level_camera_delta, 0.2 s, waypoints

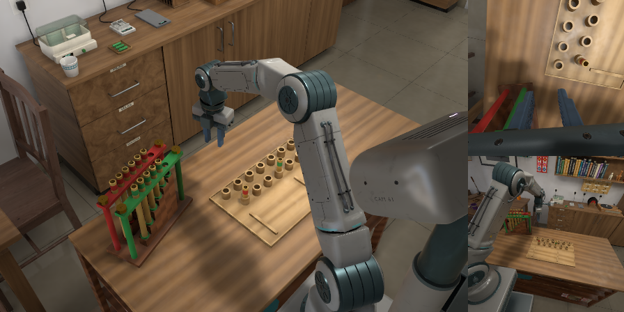R -58 881 989, 0 100 0, 88 0 -47, 32. Base. Camera 1119, 0 69 72, 100 0 0

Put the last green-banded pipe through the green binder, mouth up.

R593529532500500500500 B500500500
